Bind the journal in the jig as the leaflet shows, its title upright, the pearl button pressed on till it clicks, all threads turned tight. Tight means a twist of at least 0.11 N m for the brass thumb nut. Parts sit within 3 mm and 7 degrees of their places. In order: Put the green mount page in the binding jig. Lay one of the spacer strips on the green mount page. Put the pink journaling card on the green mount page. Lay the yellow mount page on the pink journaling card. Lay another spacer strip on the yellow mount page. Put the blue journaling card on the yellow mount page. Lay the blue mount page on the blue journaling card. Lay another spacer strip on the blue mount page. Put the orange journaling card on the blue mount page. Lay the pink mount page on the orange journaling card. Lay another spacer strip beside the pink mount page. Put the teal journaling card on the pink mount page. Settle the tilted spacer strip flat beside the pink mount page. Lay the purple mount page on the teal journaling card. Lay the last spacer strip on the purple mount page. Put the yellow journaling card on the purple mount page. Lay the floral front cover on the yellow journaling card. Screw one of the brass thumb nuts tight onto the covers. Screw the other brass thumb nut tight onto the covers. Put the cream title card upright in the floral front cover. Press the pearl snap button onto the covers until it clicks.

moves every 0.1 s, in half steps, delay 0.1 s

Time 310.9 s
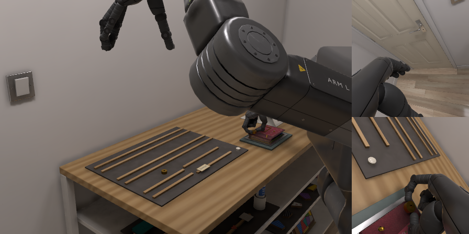C521 R580654607499600500401499515002t507535607i528558608m506544569r490541562l479540556e647604542 L482531424500600500600500492096t515512623i521394624m504394625r487393622l472396602e519528358

Rt505504498
Rt506504498i496496497
Rt506503498i495496497
Rt507504498i495496497
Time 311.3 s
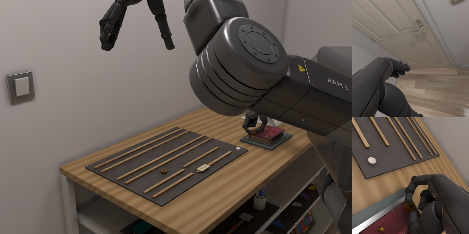C521 R580654607499600500401499515003t510534607i526559609m506544569r490541562l479540556e647604542 L482531424500600500600500492096t515512623i521394624m504394625r487393622l472396602e519528358

Rt507504498i494495497
Rt507504497
Rt507505497i497494497
Ri499493497
